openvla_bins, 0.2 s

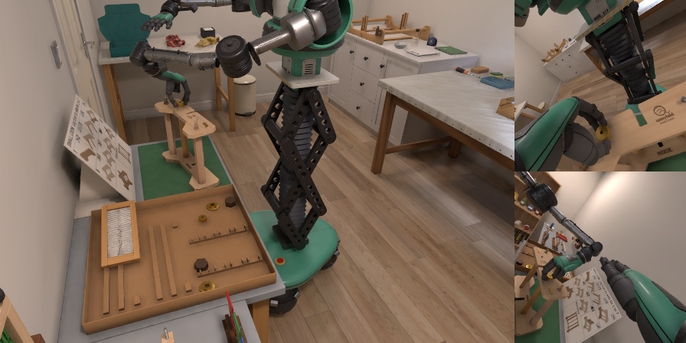R -374 -510 1427, -9 99 8, -15 7 -99, 29, tips 56 104 74, 27 143 97, 5 153 102, -18 145 98, -39 121 88. L -287 -254 1323, 3 84 54, -73 39 -56, 21, tips 16 -29 124, 24 -66 125, 6 -65 125, -10 -41 57, -22 -41 52. Base. Camera 750, 0 -84 -54

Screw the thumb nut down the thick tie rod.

128 128 128 128 128 128 78 128 128 128 128 128 128 128 128 128 128 128 128 128 128 128 128 128 129 128 100 110 64 127 130 128 128 126 128 128 126 128 128 128 128 128 128 128 128 128 128
